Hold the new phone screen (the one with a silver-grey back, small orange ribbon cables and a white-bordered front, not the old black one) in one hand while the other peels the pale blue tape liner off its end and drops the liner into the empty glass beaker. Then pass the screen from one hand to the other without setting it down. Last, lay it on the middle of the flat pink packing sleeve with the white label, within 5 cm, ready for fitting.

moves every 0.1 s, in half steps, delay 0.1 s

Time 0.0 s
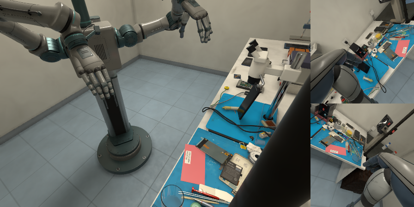C540 R448568363500600500564500423093t515490622i521603619m504605623r487605619l472601598e348510403 L532550418500600501436500577093t515510622i521397619m504395623r487394619l472398598e523551510

hold
Lm500501500
Li498500500m500515501r500508502l500502501
Li496500500m500539494r500536501l501519507
Li495500500m501557477r501558485l504543503
Lm502551466r503560464l508560482
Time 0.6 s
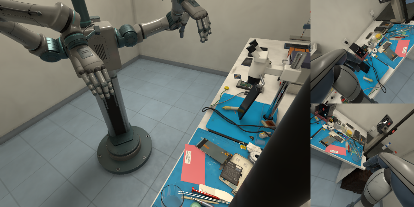C540 R448568363500600500564500423093t515490622i521603619m504605623r487605619l472601598e348510403 L532550418500600501436500577085t515510622i518397619m504423621r487417622l472410603e523551510

Lm502529471r504538462l509548467
Lr503516473l506525473
Lm501503493r501504488
Lr500501495
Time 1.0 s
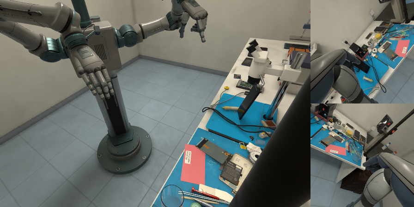C540 R448568363500600500564500423093t515490622i521603619m504605623r487605619l472601598e348510403 L532550418500600501436500577065t515510622i516397619m506463588r491468581l481467575e523551510

Rm500499500 Lr500501498l501501497
Ri498500500m500485501r500493502l500498501 Lr500501498
Ri496500500m500461494r500464501l501481507
Ri495500500m501442477r501442485l504457503 Ll501500498
Rm502449466r503439464l509440482 Lr500500499
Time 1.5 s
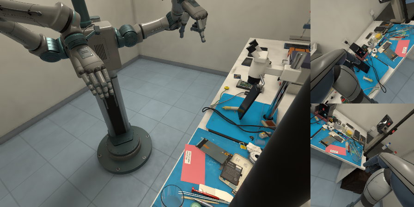C540 R448568363500600500564500423085t515490622i518603619m504577621r487583623l472590603e348510403 L532550418500600501436500577065t515510622i516397619m507464587r491469579l481468572e523551510

Rm502471471r504462462l509452467
Rr503484472
Rm501497493r501496491l503493484
Rm500499497r500499497 Ll501500500
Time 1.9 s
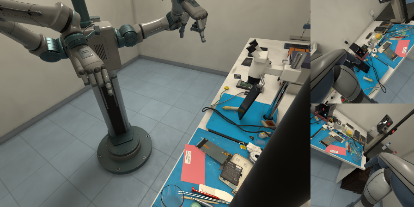C540 R448568363500600500564500423065t515490622i516603619m506538590r491533584l480534577e348510403 L532550418500600501436500577065t515510622i516397619m507464587r491469578l481468571e523551510

R500504500r500499498l501499498 L500504500
R500514500r500500496e500514500 L500514500e500514500
R500526500e500528500 L500526500e500526500
R500538500r500500498e500538500 L500538500e500538500
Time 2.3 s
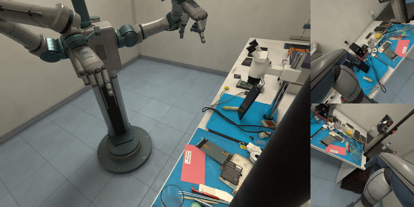C540 R448570363500600500564500423065t515490622i516603619m506537587r491531579l482532571e348513403 L532552418500600501436500577065t515510622i516397619m507464587r491469578l481468571e523554510

R500548500e500542500 L501546499e501546501
R500554500e500546497 L500554500e501550501
R500546500e500542497 L500548500e501546501
R500538500e500538500 L500538500e500538500
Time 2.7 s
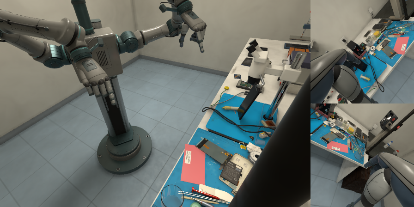C540 R448579363500600500564500423065t515490622i516603619m506537587r491531579l482532571e348520403 L532562418500600501436500577065t515510622i516397619m507464587r491469578l481468571e523562510

R500536500e501538501 L500536500e500536500
R500538500e500540500 L500538500e500538500
R500540500e500540500 L500538500e500538500
R500540500e500540500 L500538500e500540500
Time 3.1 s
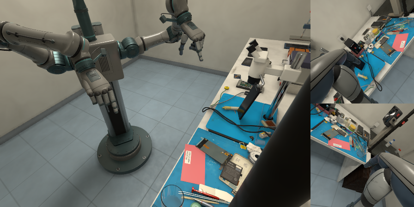C540 R448589363500600500564500423065t515490622i516603619m506537587r491531579l482532571e348531403 L532571418500600501436500577065t515510622i516397619m507464587r491469578l481468571e523573510

R500540500e500540500 L500540500e500540500
R500538500e500540500 L500540500e500540500
R500538500e500540500 L500540500e500540500
R500538500e500540500 L500540500e500540500
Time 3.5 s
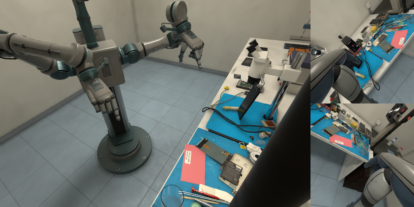C540 R448598363500600500564500423065t515490622i516603619m506537587r491531579l482532571e348540403 L532580418500600501436500577065t515510622i516397619m507464587r491469578l481468571e523582510

R500538500e500540503 L500536500e500538500
R500528500e500538503 L500528500e500530497
R500514500e500524503 L500514500e500518497
hold
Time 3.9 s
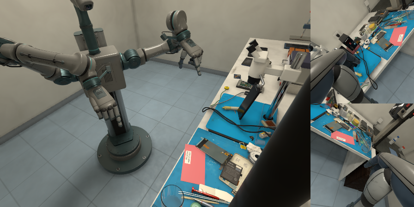C540 R448605363500600500564500423065t515490622i516603619m506537587r491531579l482532571e348548403 L532587418500600501436500577065t515510622i516397619m507464587r491469578l481468571e523588509

hold
R500502500
hold
hold
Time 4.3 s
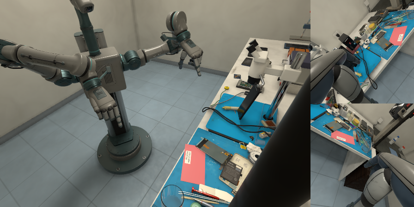C540 R448605363500600500564500423065t515490622i516603619m506537587r491531579l482532571e348547403 L532587418500600501436500577065t515510622i516397619m507464587r491469578l481468571e523588509

L505512476499514493500t500495500i499504501
L510524452499528487500
L513530444499532484500t500495500e505504485
L514530442498532483500t500496500
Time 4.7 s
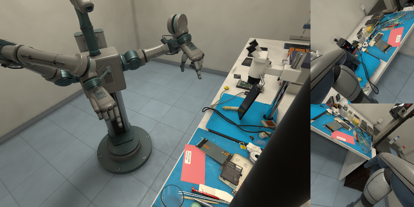C540 R448605363500600500564500423065t515490622i516603619m506537587r491531579l482532571e348547403 L533590413505600500444502583059t515506622i515400619m507464587r491469578l481468571e523588508

L514530442498532483500
L513528444498532483500t500499500i501497499
L513530444498532483500t500489501i500507502m500501499r500500498l501500499
L513530444496534484500t500499500i500501500m499500500r500500499l501500500
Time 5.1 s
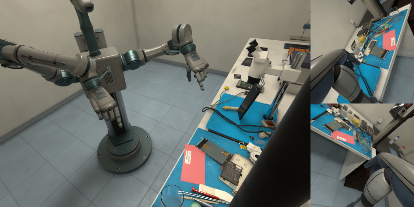C540 R448605363499600500564500423065t515490622i516603619m506537587r491531579l482532571e348547403 L537597399518598497470509595056t515502622i515400619m507464586r491469578l481468571e524586503

L513528444496532484500
L513528444496532482500i501500500m500500501
L513528444496532482500i500501500
L514530445496534484500
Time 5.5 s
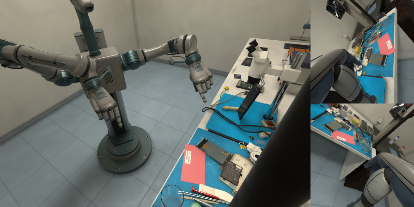C540 R448605363499600500564500423065t515490622i516603619m506537587r491531579l482532571e348547403 L540603387528595490495512599053t515501622i516403620m506464587r491469578l482468570e524584498

L514530445496534484500
L513530444498532483500
L514528442498532483500
L514528445496532484500
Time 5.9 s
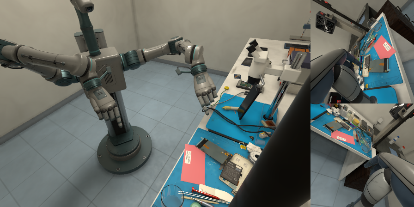C540 R448605363499600500564500423065t515490622i516603619m506537587r491531579l482532571e348547403 L543609374536591481521512597053t515501622i515403620m506464587r491469578l482468570e524582490

L514530445496532484500
L514530445498532483500
L514530445499532484500
L514528445499532484500
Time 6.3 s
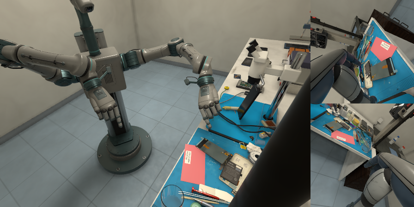C540 R448605363499600500564500423065t515490622i516603619m506537587r491531579l482532571e348547403 L546615362540586470546509588053t515501622i515403620m506464587r491469578l482468570e523583478

L515530444498532483500
L515532444496532484500
L517538442497530486500
L518544441497526486500
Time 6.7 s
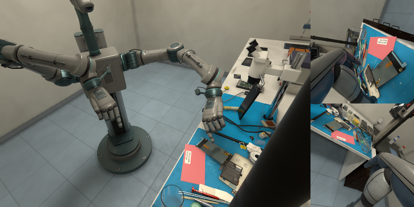C540 R448605363499600500564500423065t515490622i516603619m506537587r491531579l482532571e348547403 L550622349541581459567504574053t515501622i515403620m506464587r491469578l482468570e520588463

L517546451499516490500
L515544464
L509526480
hold
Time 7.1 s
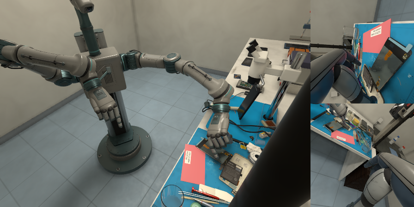C540 R448605363499600500564500423065t515490622i516603619m506537587r491531579l482532571e348547403 L553631339541579454574500567053t515501622i515403620m506464587r491469578l482468570e514593451

hold
hold
hold
hold
hold
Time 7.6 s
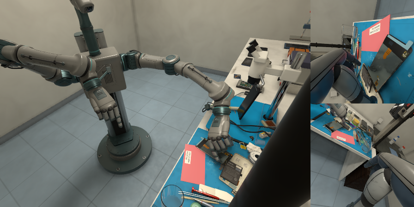C540 R448605363500600500564500423065t515490622i516603619m506537587r491531579l482532571e348548403 L553631339541579454574500567053t515501622i515403620m506464587r491469578l482468570e514594450

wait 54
L499504499
L496518496
L493532496501502499500
L494532497
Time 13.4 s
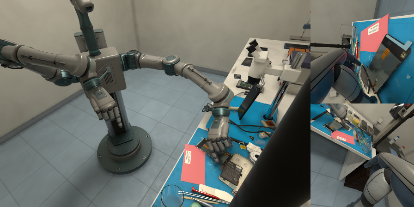C540 R448605363500600500564500423065t515490622i516603619m506537587r491531579l482532571e348548403 L553635338541579454574500567053t515501622i515403620m506464587r491469578l482468570e514595450

L499526499
L500522500
L500518500
L500512500
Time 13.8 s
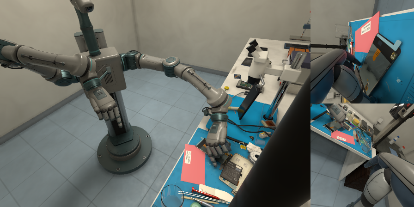C540 R448605363500600500564500423065t515490622i516603619m506537587r491531579l482532571e348548403 L552639338542579454574500567053t514502622i515403620m506464587r491469578l482468570e514597449

L500510500500500500500
L501510499
Lt503500500
Lt504500500
hold
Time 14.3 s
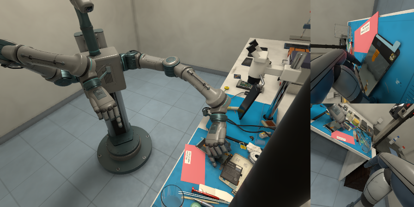C540 R448605363500600500564500423065t515490622i516603619m506537587r491531579l482532571e348548403 L552639338542578455574499567054t513502622i515403620m506464587r491469578l482468570e514597450

hold
Lt505500500
hold
hold
Lt506499501
hold
hold
Lt507499500
hold
hold
Lt507499501
hold
Lt508499501
hold
hold
hold
Lt508498500
Lt509498500
hold
hold
hold
hold
hold
Lt509499500
hold
Lt510499500
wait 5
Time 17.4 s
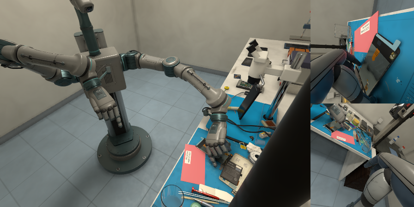C540 R448605363500600500564500423065t515490622i516603619m506537587r491531579l482532571e348548403 L552639338543578454574499567053t515502622i515403620m506464587r491469578l482468570e514596450

hold
hold
Lt510500500
hold
Lt511500500
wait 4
L501508501t504497500i500501500
L501504501t501496501i500497500m500500499
Lt501490501i500504501m500501497r500501497l501500498
Lt501482500i500512502m500502496r500501496l502501496
Lt502476499i501519503m500502496r500501496
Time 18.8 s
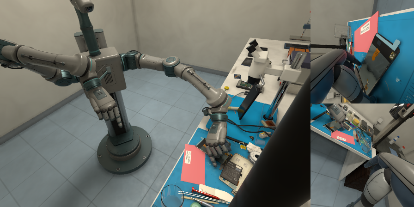C540 R448605363500600500564500423065t515490622i516603619m506537587r491531579l482532571e348548403 L553639338542578455574499567049t514499622i515405621m506465585r492469577l482468569e514596450

Lt503478498i501516502m500502496r500501496l502501496
Lt503507500i500496500m500498504r500499503l500499502
Lt503509499r500499503l500499502
L500504500t503510499i499496499l500500504
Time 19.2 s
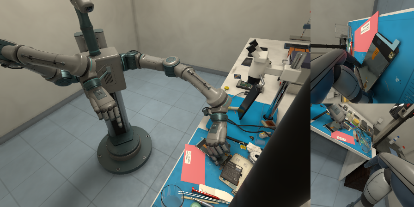C540 R448605363500600500564500423065t515490622i516603619m506537587r491531579l482532571e348548403 L552639338542578454574499567038t513491622i516411622m506465584r492470575l482469567e514596450

Lt503504500i500499500r500499502l500499503
Lt502493500i500509501m500500499r500500499l500499501
Lt502484500i501518502m500502496r500501496l501500498
Lt503478498i501523500l501501496
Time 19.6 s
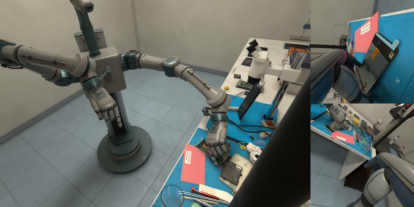C540 R448605363500600500564500423065t515490622i516603619m506537587r491531579l482532571e348548403 L552639338542578454574499567042t513494622i515411622m506464587r492469578l482468570e514596450

Lt503476497i501521499m500502496r500501496l502501496
Lm500502496r500501496l502501496
Lm500502496r500501496l501500496
Lt503480498i501517500m500501496r500501496l501501496
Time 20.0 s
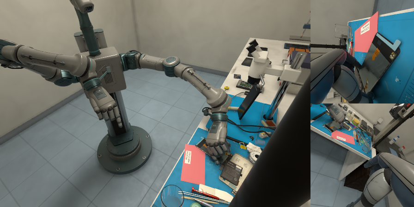C540 R448605363500600500564500423065t515490622i516603619m506537587r491531579l482532571e348548403 L553639338542578454574499567035t513492622i515417623m506467581r492470573l484469564e514596450

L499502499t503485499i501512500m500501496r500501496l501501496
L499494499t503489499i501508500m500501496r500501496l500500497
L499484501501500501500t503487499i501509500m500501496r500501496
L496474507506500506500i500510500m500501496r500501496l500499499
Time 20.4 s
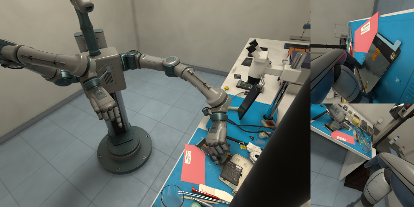C540 R448605363500600500564500423065t515490622i516603619m506537587r491531579l482532571e348548403 L552639338542579455574499567035t514492622i515416623m506468577r492471569l484470559e514596450

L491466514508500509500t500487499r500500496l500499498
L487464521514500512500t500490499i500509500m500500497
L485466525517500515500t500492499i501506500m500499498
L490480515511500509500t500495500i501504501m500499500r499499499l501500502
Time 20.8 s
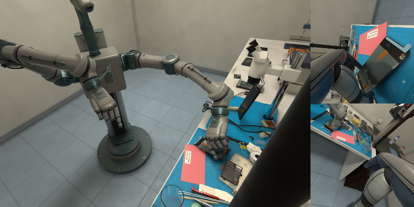C540 R448605363500600500564500423065t515490622i516603619m506537587r491531579l482532571e348548403 L550632342536585461574499567034t514491622i515415623m507469572r492472565l483469557e513591449

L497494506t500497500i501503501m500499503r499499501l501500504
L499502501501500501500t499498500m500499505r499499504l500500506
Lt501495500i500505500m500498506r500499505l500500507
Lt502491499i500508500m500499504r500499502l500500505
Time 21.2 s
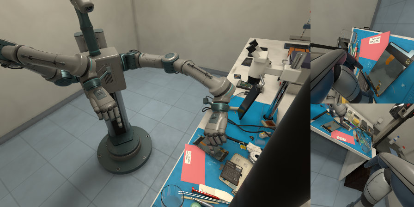C540 R448605363500600500564500423065t515490622i516603619m506537587r491531579l482532571e348548403 L549630343533587464574499567032t514489622i516417623m507467575r492471568l483469560e513591449

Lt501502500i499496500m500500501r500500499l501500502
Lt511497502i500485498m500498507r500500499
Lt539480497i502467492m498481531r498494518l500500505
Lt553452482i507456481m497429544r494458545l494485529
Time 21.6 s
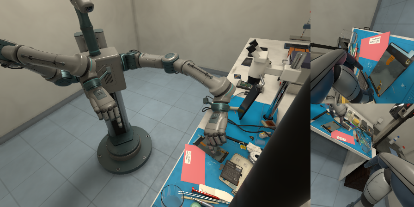C540 R448605363500600500564500423065t515490622i516603619m506537587r491531579l482532571e348548403 L549630343533587464574499567031t517487622i515415623m507466579r492470571l483469563e513591449

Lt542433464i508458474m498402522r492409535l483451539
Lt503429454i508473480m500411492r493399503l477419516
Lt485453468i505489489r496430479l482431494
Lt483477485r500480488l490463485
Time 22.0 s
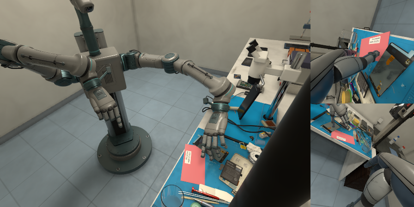C540 R448605363500600500564500423065t515490622i516603619m506537587r491531579l482532571e348548403 L549630343533587464574499567030t570410583i525364597m504365611r483375608l463407601e513591449

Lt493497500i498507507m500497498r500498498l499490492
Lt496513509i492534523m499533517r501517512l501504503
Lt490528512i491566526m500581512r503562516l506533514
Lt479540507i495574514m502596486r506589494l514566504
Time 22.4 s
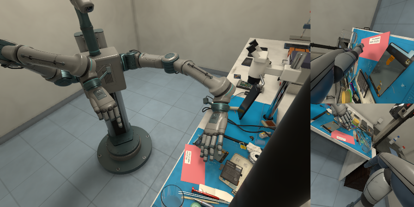C540 R448605363500600500564500423065t515490622i516603619m506537587r491531579l482532571e348548403 L549630343533587464574499567011t555405583i520383612m504375617r483375607l460390591e513591449

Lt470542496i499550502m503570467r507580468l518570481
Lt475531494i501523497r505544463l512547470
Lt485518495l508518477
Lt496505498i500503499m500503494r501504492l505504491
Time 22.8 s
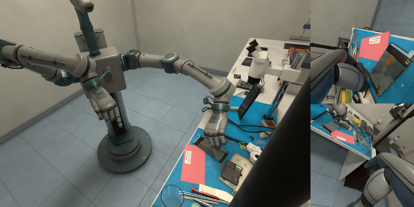C540 R448605363500600500564500423065t515490622i516603619m506537587r491531579l482532571e348548403 L549630343533587464574499567000t525450583i517445621m506462591r491466583l478466577e513591449

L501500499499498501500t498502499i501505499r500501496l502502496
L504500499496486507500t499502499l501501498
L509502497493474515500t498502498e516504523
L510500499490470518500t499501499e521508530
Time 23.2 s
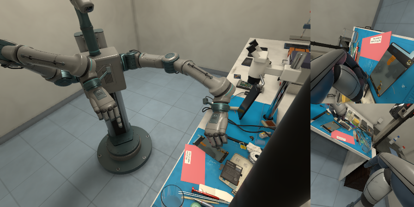C540 R448605363500600500564500423065t515490622i516603619m506537587r491531579l482532571e348548403 L549630343533587464571502570000t522454581i518449620m506464587r491468578l480468571e514591450

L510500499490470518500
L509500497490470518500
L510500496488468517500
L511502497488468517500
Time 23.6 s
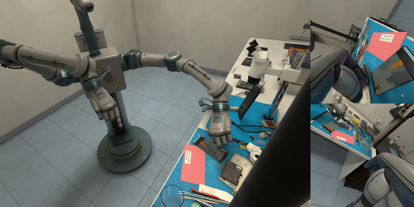C540 R448605363500600500564500423065t515490622i516603619m506537587r491531579l482532571e348548403 L552630343528589465549518586000t522455580i518450619m506464587r491468578l480468571e518591458

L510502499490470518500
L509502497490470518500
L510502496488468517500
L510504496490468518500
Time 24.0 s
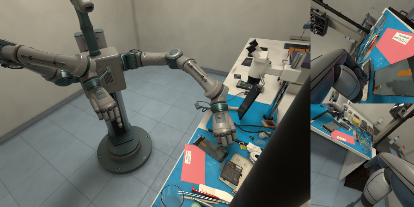C540 R448605363500600500564500423065t515490622i516603619m506537587r491531579l482532571e348548403 L554631342525590464524530592000t522455580i518450619m506464587r491468578l480468571e520589462

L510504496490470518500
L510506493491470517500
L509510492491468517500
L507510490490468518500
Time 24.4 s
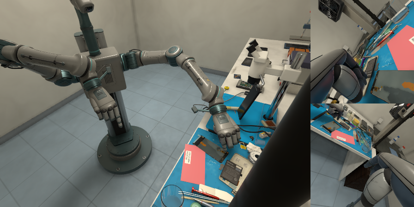C540 R449605363500600500564500423065t515490622i516603619m506537587r491531579l482532571e348547403 L556632341521591463496538592000t522455580i518450619m506464587r491468578l480468571e518584461

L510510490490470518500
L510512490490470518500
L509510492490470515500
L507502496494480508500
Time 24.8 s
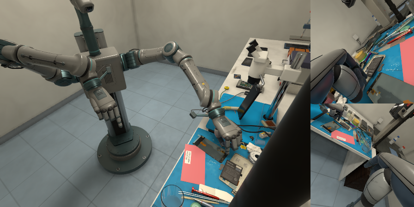C540 R449605363499600500564500423065t515490622i516603619m506537587r491531579l482532571e348547403 L558635339518590461473543586000t522455580i518450619m506464587r491468578l480468571e514578457

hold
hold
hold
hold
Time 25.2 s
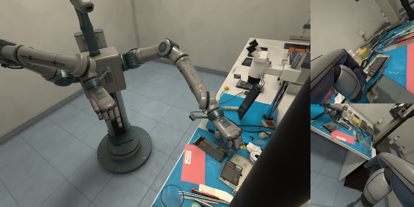C540 R449605363500600500564500423065t515490622i516603619m506537587r491531579l482532571e348547403 L559635339518590460464544582000t522455580i518450619m506464587r491468578l480468571e509573452

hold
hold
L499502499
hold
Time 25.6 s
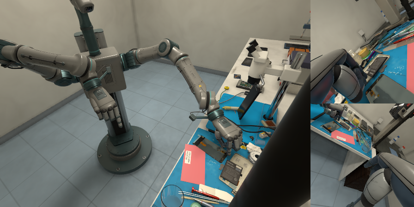C540 R449605363500600500564500423065t515490622i516603619m506537587r491531579l482532571e348547403 L559635339518590460464544582000t522455580i518450619m506464587r491468578l480468571e509573452

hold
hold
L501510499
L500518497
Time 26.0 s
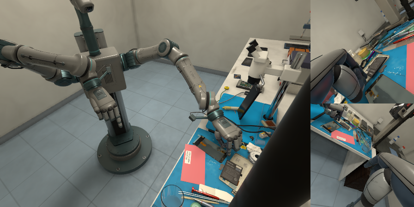C540 R448605363500600500564500423065t515490622i516603619m506537587r491531579l482532571e348547403 L559636339518590460464544582000t522455580i518450619m506464587r491468578l480468571e509574452

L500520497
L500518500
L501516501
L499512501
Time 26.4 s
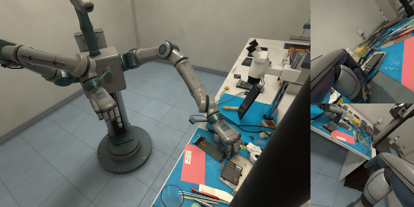C540 R448605363500600500564500423065t515490622i516603619m506537587r491531579l482532571e348547403 L559640339518590460464544582000t522455580i518450619m506464587r491468578l480468571e509576450

L494508503
L493504507497500500500
L491504517496502498500
L492502524496502498500i500502499
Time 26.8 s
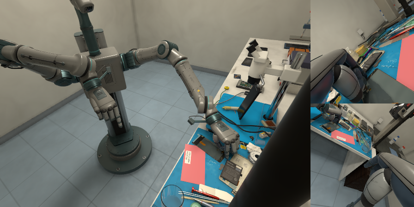C540 R448605363500600500564500423065t515490622i516603619m506537587r491531579l482532571e348547403 L558641340518589458464546582000t522455580i518448620m506464587r491468578l480468571e507573450

L494502528496500498500e480466500
L495502527i500503499
L495502527496500498500i500505498
L495502527496500498500
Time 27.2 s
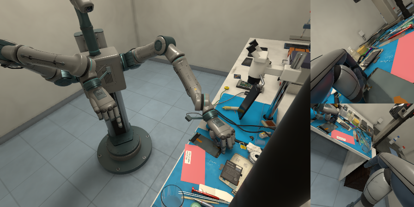C540 R448605363500600500564500423065t515490622i516603619m506537587r491531579l482532571e348547403 L556641346519587455465549580000t522455580i518449620m506464587r491468578l480468571e504566451

L494504528496500498500i500503499
L494504528496500498500
L495502527496500498500
L495502524497500497500
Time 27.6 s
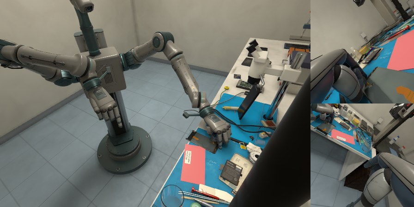C540 R448605363500600500564500423065t515490622i516603619m506537587r491531579l482532571e348547403 L555641352521585452465552578000t522455580i517449620m506464587r491468578l480468571e503563452

L495502515
Li500504499
hold
hold
L500502511
